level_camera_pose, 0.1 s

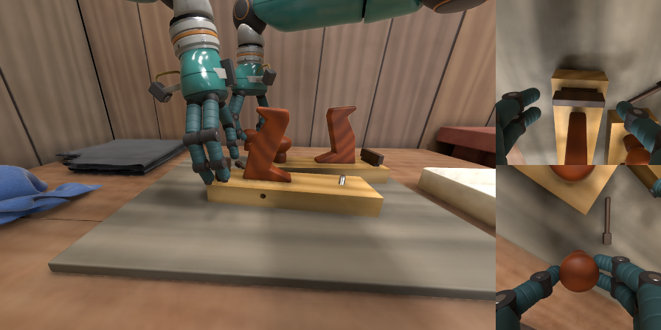R 5 69 426, 0 100 0, -84 0 -55, 33, tips 0 -26 145, 12 24 146, -12 24 146. L -35 84 258, 20 98 -4, 17 0 99, 84, tips 0 51 146, 12 -50 147, -12 -50 146. Base. Head -5 20. Camera 155, 0 34 94, 100 0 0
R501517356500600500416500445033t500500500i500500500m500500500 L491521314520598496517500599084t500500500i500500500m500500500 B500500500 E500500

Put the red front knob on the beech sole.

R501517357500600500416500445019t500526489i500479493m500479493 L492526314521598496517500599085
